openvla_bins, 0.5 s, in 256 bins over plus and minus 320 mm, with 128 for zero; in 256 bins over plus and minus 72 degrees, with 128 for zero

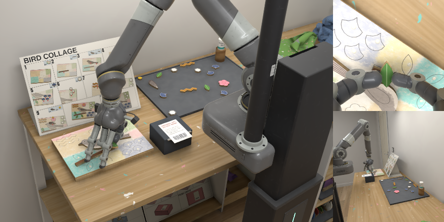R -192 119 1633, -5 82 56, -46 48 -74, 13, tips 0 -22 158, 30 106 171, 0 15 160, -30 106 171. Base. Camera 1136, 3 -80 -60

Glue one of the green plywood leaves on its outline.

121 140 121 128 127 127 0 128 128 128 128 128 128 128 128 128 128 128 128 128 128 128
